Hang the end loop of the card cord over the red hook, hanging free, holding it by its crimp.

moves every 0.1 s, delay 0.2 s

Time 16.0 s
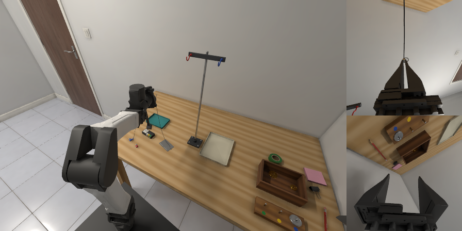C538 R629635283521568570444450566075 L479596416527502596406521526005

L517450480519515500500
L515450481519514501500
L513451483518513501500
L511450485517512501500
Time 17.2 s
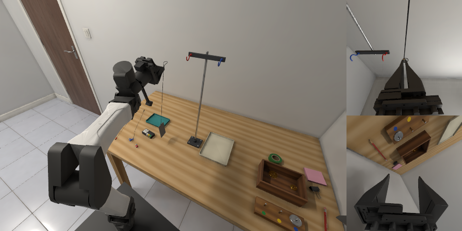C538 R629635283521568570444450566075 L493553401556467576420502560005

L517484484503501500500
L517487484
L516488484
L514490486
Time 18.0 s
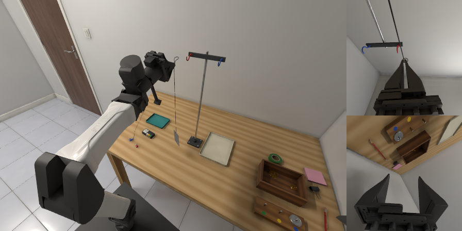C538 R629635283521568570444450566075 L502547393557465574421501561005

hold
hold
hold
hold
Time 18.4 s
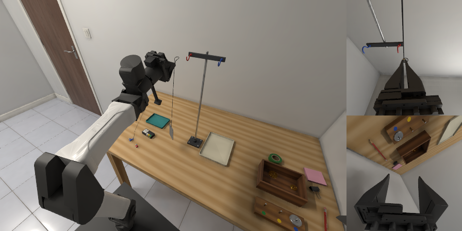C538 R629635283521568570444450566075 L503547393558465574421501562005

hold
hold
hold
hold
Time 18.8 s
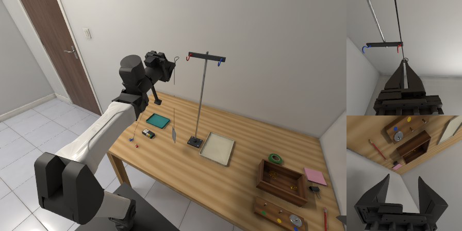C538 R629635283521568570444450566075 L503547393558465574421501562005

L504491499
L509487501
L513486503
L515490505
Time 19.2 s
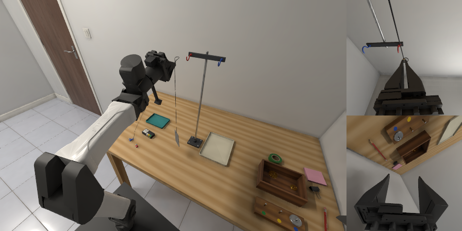C538 R629635283521568570444450566075 L504546393557465574421500561005

L517494506
L517496506
L516496506
L513497505
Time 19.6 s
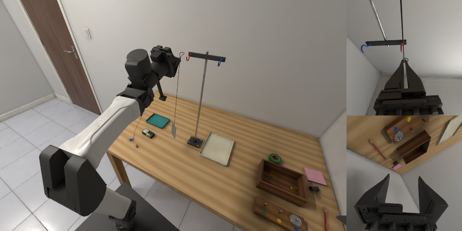C538 R629635283521568570444450566075 L509543394557465574421500561005

L509497503
hold
hold
hold
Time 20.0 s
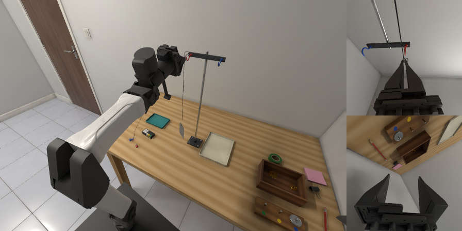C538 R629635283521568570444450566075 L513543395557465574421500561005

hold
hold
hold
hold
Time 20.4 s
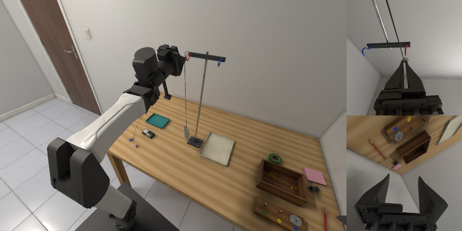C538 R629635283521568570444450566075 L513543395557465574421500561005

hold
L501501502
L501504503
L502508502
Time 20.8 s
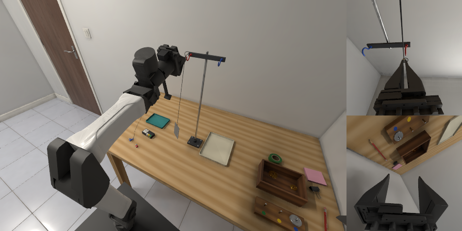C538 R629635283521568570444450566075 L512543396557465574421500561005

L501512502
L500515502
L500516500
L500515501
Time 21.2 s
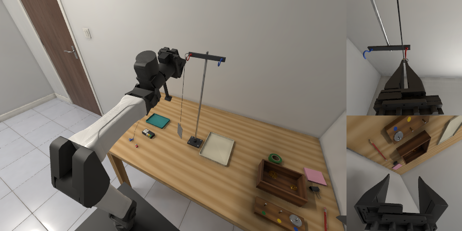C538 R629635283521568570444450566075 L513547397557465574421500561005

L502515501
L504511506
L507508511
L509507515
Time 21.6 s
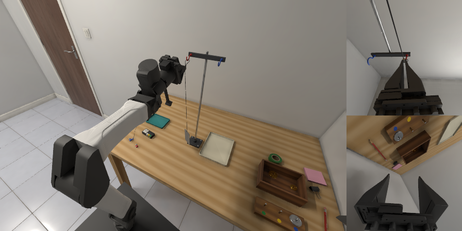C538 R628635283521568570444450566075 L514553398557465574421500561005

L508507516
L506503512
hold
hold
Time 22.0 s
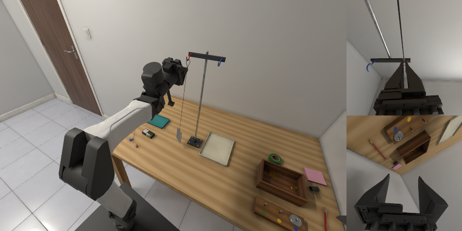C538 R629635283521568570444450566075 L516556403558466574421500561005

L500495500
hold
hold
hold
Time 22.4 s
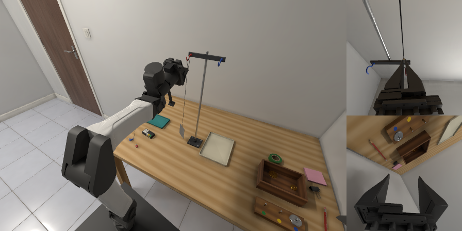C538 R629635283521568570444450566075 L516556403558466574421501561005

hold
hold
hold
hold
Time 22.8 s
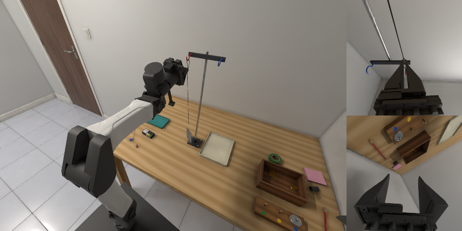C538 R629635283521568570444450566075 L516556403558466574421501561005

hold
hold
hold
hold
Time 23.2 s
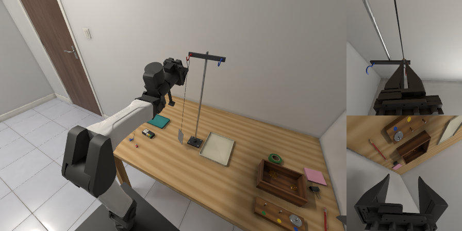C538 R629635283521568570444450566075 L516556403558466574421501561005

hold
hold
hold
hold
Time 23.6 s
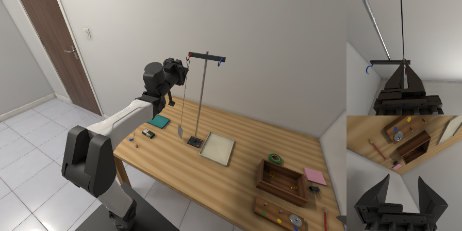C538 R629635283521568570444450566075 L516556403558466574421501561005

hold
hold
hold
hold
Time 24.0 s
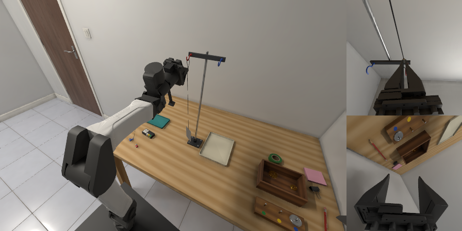C538 R629635283521568570444450566075 L516556403558466574421501561005

hold
hold
hold
hold
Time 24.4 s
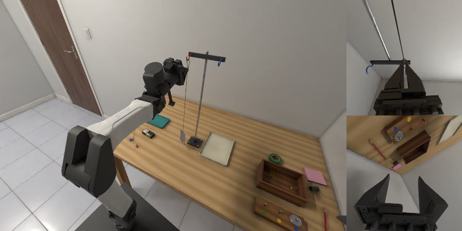C538 R629635283521568570444450566075 L516556403558466574421500561005

hold
hold
hold
hold
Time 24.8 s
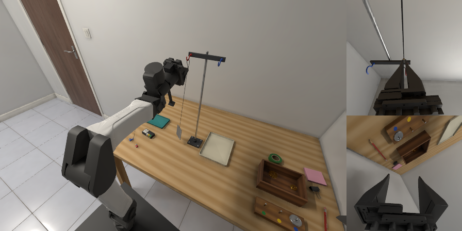C538 R629635283521568570444450566075 L516556403558466574421500561005

hold
hold
hold
hold
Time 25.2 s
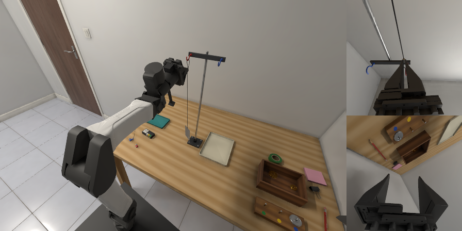C538 R629635283521568570444450566075 L516556403558466574421500561005

hold
hold
hold
hold
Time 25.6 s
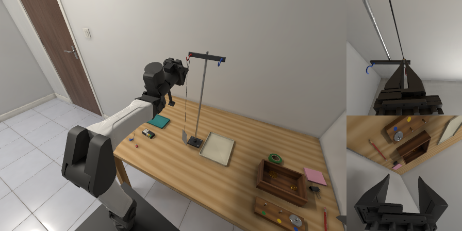C538 R629635283521568570444450566075 L516556403558466574421500561005

hold
hold
hold
hold
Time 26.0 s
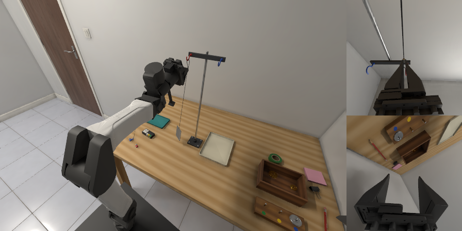C538 R629635283521568570444450566075 L516556403558466574421500561005

hold
hold
L500495500502500499529
hold
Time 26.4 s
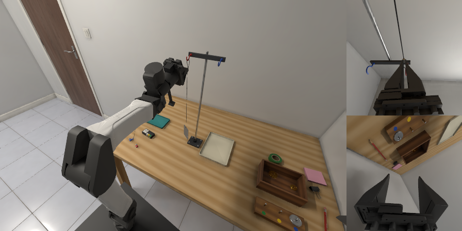C538 R629635283521568570444450566075 L516556403558466574421500561005

hold
hold
L498499496500500501511
L490500487498500502500
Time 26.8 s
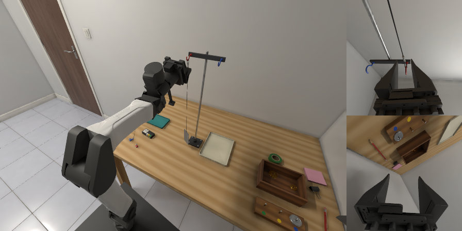C538 R629635283521568570444450566075 L516555403557465574421500561034

L481503474495500504510
L470506462492500506500
L466510457491500507510
L468515458491500507500
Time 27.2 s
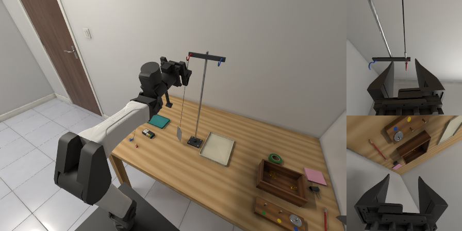C538 R629635283521568570444450566075 L509556394559472576421500561064

L473518463491500506510
L478520470492500506500
L483517476494500505500
L490512485
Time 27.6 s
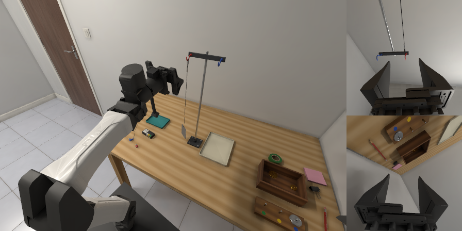C538 R629635283521568570444450566075 L500561382560483578421500561075

hold
hold
hold
hold
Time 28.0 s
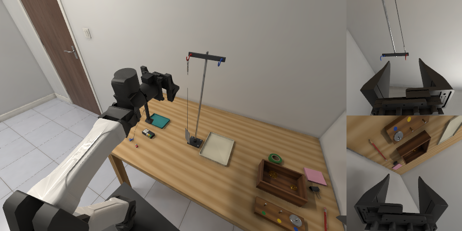C538 R629635283521568570444450566075 L499563380561485578421500561075

hold
hold
hold
hold
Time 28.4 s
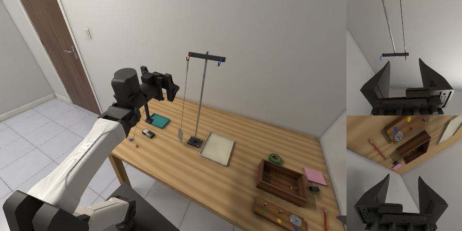C538 R629635283521568570444450566075 L499563380561485578421500561075

hold
hold
hold
hold
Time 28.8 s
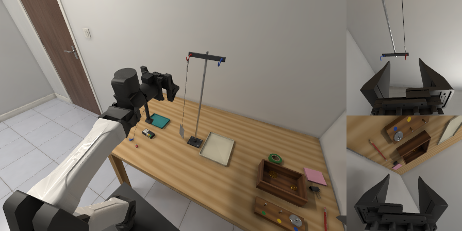C538 R629635283521568570444450566075 L499563380561485578421500561075

hold
hold
hold
hold
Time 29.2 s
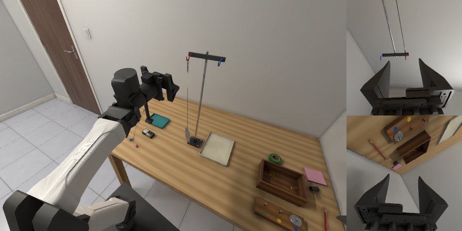C538 R629635283521568570444450566075 L499563380561485578421500561075

hold
hold
hold
hold
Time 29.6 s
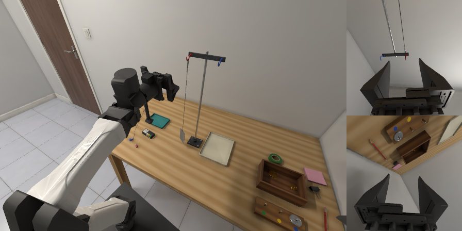C538 R629635283521568570444450566075 L499563380561485578421500561075

hold
hold
hold
hold
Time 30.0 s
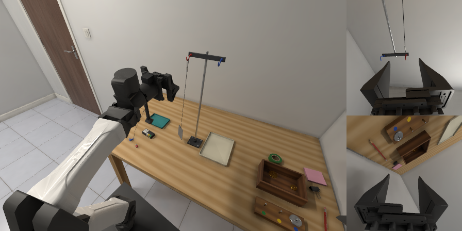C538 R629635283521568570444450566075 L499563380561485578421500561075

hold
hold
hold
hold
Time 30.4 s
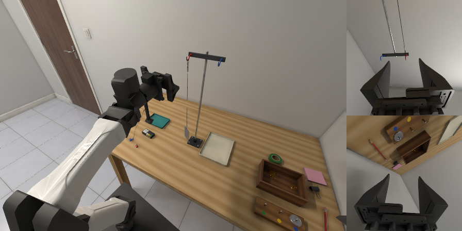C538 R629635283521568570444450566075 L499563380561485578421500561075

hold
L499502499
hold
hold
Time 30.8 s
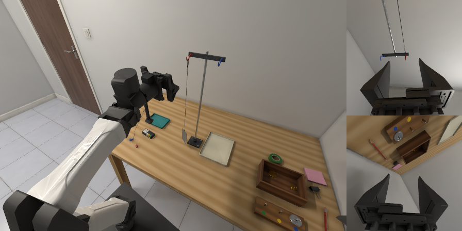C538 R629635283521568570444450566075 L499563380561485578421500561075

hold
hold
hold
hold
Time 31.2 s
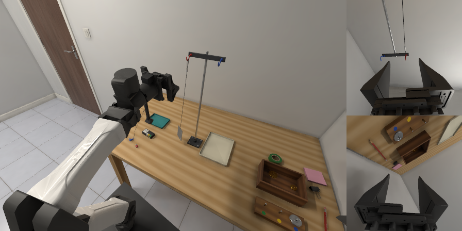C538 R629635283521568570444450566075 L499563380561485578421500561075

hold
hold
hold
hold
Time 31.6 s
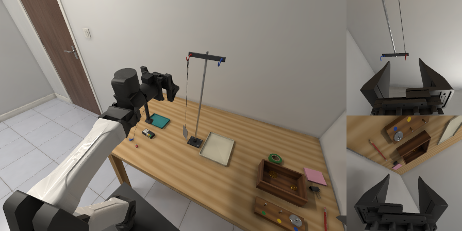C538 R629635283521568570444450566075 L499563380561485578421500561075

hold
hold
hold
hold
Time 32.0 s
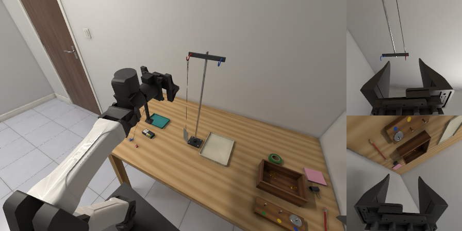C538 R629635283521568570444450566075 L499563380561485578421500561075

hold
hold
hold
hold
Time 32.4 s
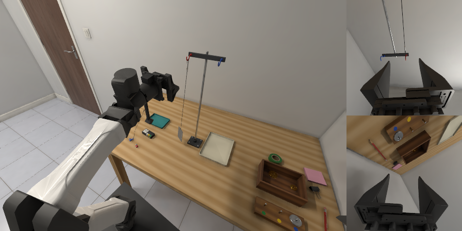C538 R629635283521568570444450566075 L499563380561485578421500561075

hold
hold
hold
hold
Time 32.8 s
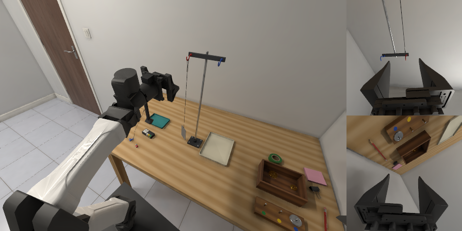C538 R629635283521568570444450566075 L499563380561485578421500561075

hold
hold
hold
hold
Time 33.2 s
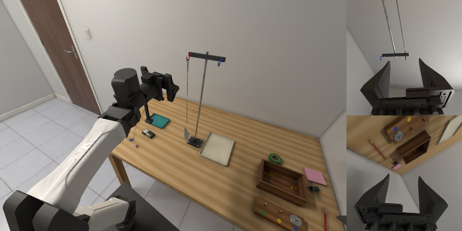C538 R629635283521568570444450566075 L499563380561485578421500561075

hold
hold
hold
hold
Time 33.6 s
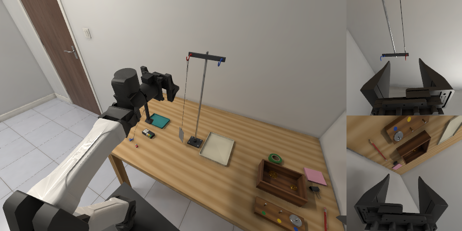C538 R629635283521568570444450566075 L499563380561485578421500561075

hold
hold
hold
hold
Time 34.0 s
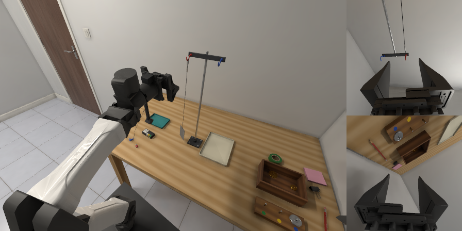C538 R629635283521568570444450566075 L499563380561485578421500561075

hold
hold
hold
hold
